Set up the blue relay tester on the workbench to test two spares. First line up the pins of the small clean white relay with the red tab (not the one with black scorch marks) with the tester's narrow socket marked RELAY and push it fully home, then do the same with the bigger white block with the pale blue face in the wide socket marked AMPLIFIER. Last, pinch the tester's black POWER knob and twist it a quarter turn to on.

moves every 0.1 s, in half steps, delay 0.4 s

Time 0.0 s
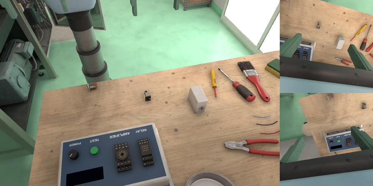C550 R437553360501600500598499520110e363511356 L507566381500600500598500521110e548491440

hold
R500504500 L500506500
R500518500e500518500 L500518500e500518500
R500534500e500536500 L500534500e500536500
R500546500e500546500 L500546500e500544500
R500552500e499548498 L500552500e500544497
R500550500e499546498 L500548500e500544497
R500542500e500542500 L500542500e500542500
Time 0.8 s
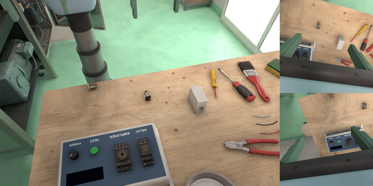C550 R437556360501600500598499520110e363513356 L507569381500600500598500520110e548493439

R500538500e500540500 L500540500e500542500
R500536500e501538502 L500536500e500540503
R500524500e500530503 L500522500e499534506
hold
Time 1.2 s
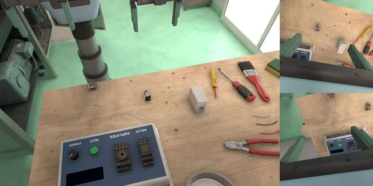C550 R437567360501600500598499520110e362523355 L507580381500600500598500520110e548502439

hold
hold
hold
hold
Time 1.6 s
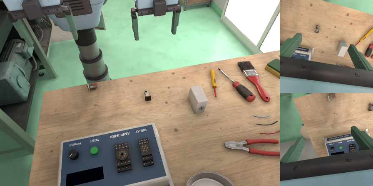C550 R437573360501600500598499520110e363531356 L507586381500600500598500521110e548511439

hold
L504500499498498501500
L513496497497494502500
L525490496497488505500
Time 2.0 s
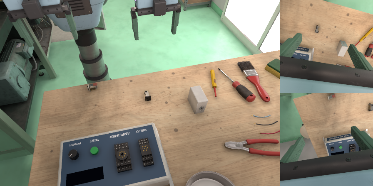C550 R437573360501600500598499520110e363531356 L507586381500600500598500521110e548511440

L536486497496482508500e517514535
L543486496493478511500e522520544
L550486496491476515500e527530550
L557486498491472517500e531542555
L561490500492470522500e533554558
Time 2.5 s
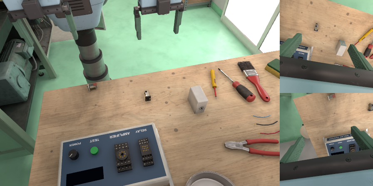C550 R437573360501600500598499520110e363531356 L509585380498600498597502525110e550513442

L561498503493470526500e533564555
L555506502491470530500e531576549
L548514500492472535500e529588543
L538524496494478538500e526600530
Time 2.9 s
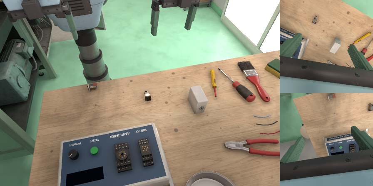C550 R437573360501600500598499520110e363531356 L520582380488599491590515542110e556520453

L524532489495482539500
L507540479497486541500e518608496
L486542470498494540500e510606477
L466542460501502540500e504604456
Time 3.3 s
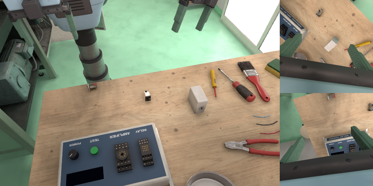C550 R437573360501600500598499520110e363531356 L532582380468593480572537559110e563537465

L450540453503506539500e496600440
L434530445502512534500e489586427
L418526442502518529500e480576414
L406516442501522524500e476556405
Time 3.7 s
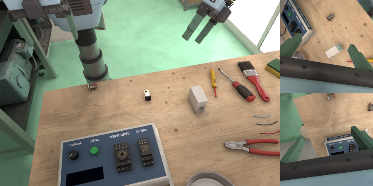C550 R437573360501600500598499520110e363531356 L534590376444578473551559563110e566560464

L398508445503524520500e470540401
L397500454503526513500e465526400
L398494458503528508500e462512403
L401490466502526503500e461500409
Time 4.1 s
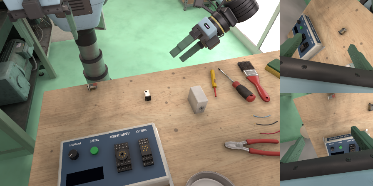C550 R437573360501600500598499520110e363531356 L520597364423561480539570560110e564580448

L409488472501524502500e461496421
L421488481502522499500e464488432
L433490487500518497500e467486442
L444490491499516496500e471484454
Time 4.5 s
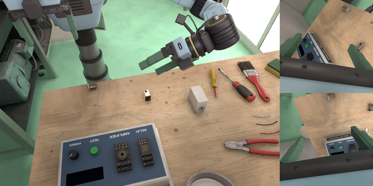C550 R437573360501600500598499520110e363531356 L498597353414552498543572554110e557586426

L457492494499512496500e477486465
L471494495500508497500e484490477
L483496498e490492485
L494498499500502500500
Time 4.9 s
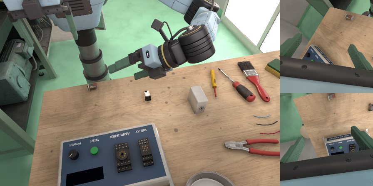C550 R437573360501600500598499520110e363531356 L480595348416552514552571547110e549584410

hold
hold
R501516504502514499484 L500500500500500500492
R501534512502530499460 L500500500500500500483
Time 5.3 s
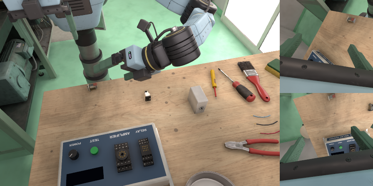C550 R437573360501600500598499520110e363531356 L473593347418554519557570543110e545581404

R499552518502546496460
R500566523503558495460 L499500498500500500492
R500578528505568496467 L499500498
R501584530506574495500 L500500500500500500492
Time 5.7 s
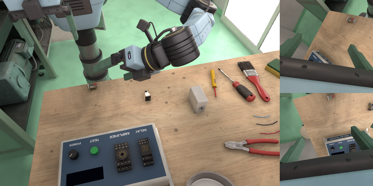C550 R437574360501600500599499516108e362532355 L473593347418554520557570543105e545581404

R502588532506578495500e495526494
R500588533506578495500e498524494 L500500500500500500492
R502592534509576495500e501532492
R502592532509574495500 L500500500499500498491
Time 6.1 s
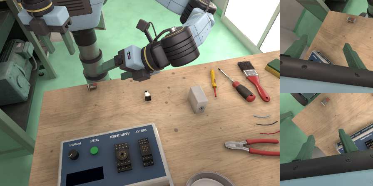C550 R437588365504600502597496475050e360536354 L473593347418554520557570543085e544581404

R503588526508564497500
R503580520506550498500 L502500499500498500492
R503562513504530499500
R502542506503516498500
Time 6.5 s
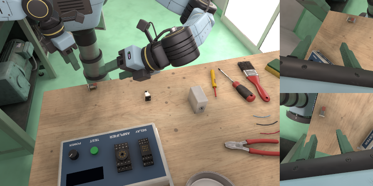C550 R437608372509599504567496425046e360543352 L473593347418554520557570543069e545581404

R501520502
R500506500
hold
L500500500
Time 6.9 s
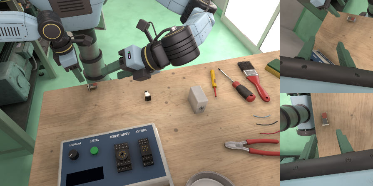C550 R438625376512599504535500406046e362552351 L473594347419555519557570543052e545581404

R502502499
R503518500
R507538502498500501500
R508554504
R508562504e523532497
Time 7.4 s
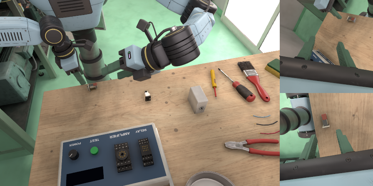C550 R438628377513599505532500405046e362554351 L473594347418555519557570543052e545581404

R508552504
R504536502
R503518500500500500500
hold
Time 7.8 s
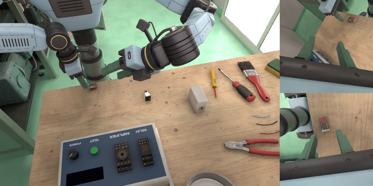C550 R439636377513599504532500405046e365559350 L473593347419555519557570543052e545581404

hold
R500498500500500500460
R500500500500500500460
R500500500500500500460
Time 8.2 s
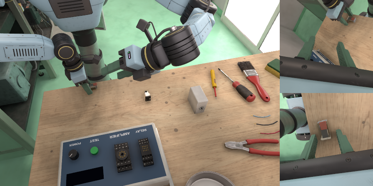C550 R440644377513599504532500405046e368564350 L473593347419555519557570543052e545582404

R500500500500500500470
hold
hold
hold
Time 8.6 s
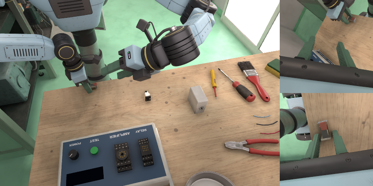C550 R440644377513599504532500405023e368564350 L473593347419555519557570543052e545582404

hold
R502478499502500499500 L494504502
R502454496503500495500 L490508503
R508432484510498484500 L485510504
R516422469517496474500 L481510505
R524428450525494465500 L478514505500502500500
R530438435529492456500 L478516505
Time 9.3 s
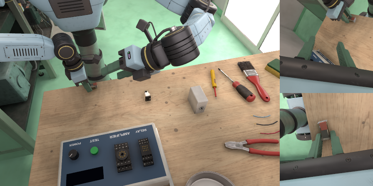C550 R441642377513599504532500405020e367563350 L473594347418555519557570543052e545582404

R533444428531494452500 L479516506
R531446430531494452500 L481512508
R527452438526494456500 L484510505
R522460450521494463500 L487510503
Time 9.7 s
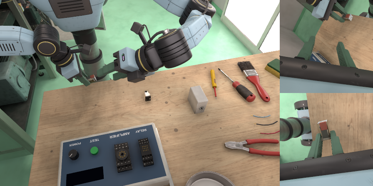C550 R444627371530594517535506407020e355560351 L469596348419555519557570543052e544583403

R516470465516496475500 L490508503
R511480476510498484500 L492506503
R507490489505500491500
R502498499
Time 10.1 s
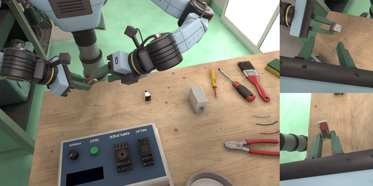C550 R451615356558572539543513411020e346571354 L465599349419555520557570542052e543585403

hold
hold
R500500500 L488506504502500499500
L475512507502498499500
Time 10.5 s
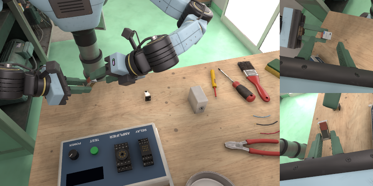C550 R453610350566559546547515413020e348576354 L463600350419555520557570543052e542586403

L466518509502498499500
L465522510
L472520510
L479514506
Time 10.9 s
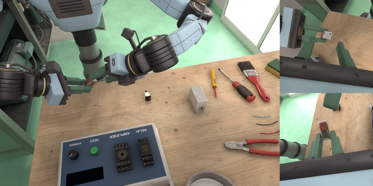C550 R453610350566559546546515413020e347576355 L462601350419555520557570543052e542586403

hold
hold
hold
L500500500500500500460
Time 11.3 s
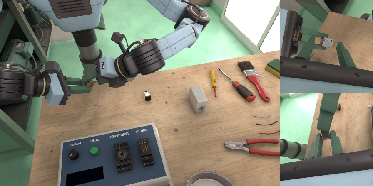C550 R453610350566559546546515413020e347576354 L455605352419555520557569544052e540589402

L500500500500500500460
L500500500500500500460
L500500500500500500462
hold
hold
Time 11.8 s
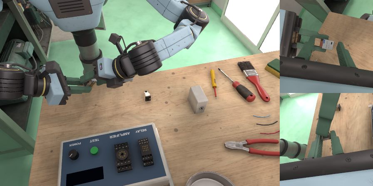C550 R453610350566559546546515413020e347576354 L454606352419555520557569544052e540589402

hold
hold
R500500500500500500520
hold
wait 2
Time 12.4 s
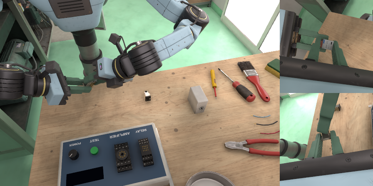C550 R453610350566559546546515413020e347576354 L454606352419555520558569544027e540589402

R493494495 L507504499503496498500
R483484488 L520512502506488495500
R489468483497506502506 L531514491511480491500
R510454484492520509500 L538508467516472488500
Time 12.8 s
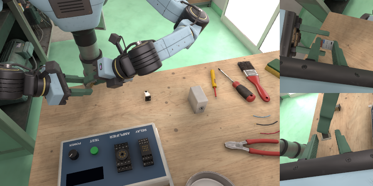C550 R453610350566559546546515413040e347576354 L454606352419555520558569544027e540589402

R542448492488532514510 L547502443520466484500
R572454504485542517500e538412483 L552500431524460481500e502464486
R591458512481546518510e564392485 L556500425525458483500e498460481
R594458515481546518500 L557500424524456481500e493464478
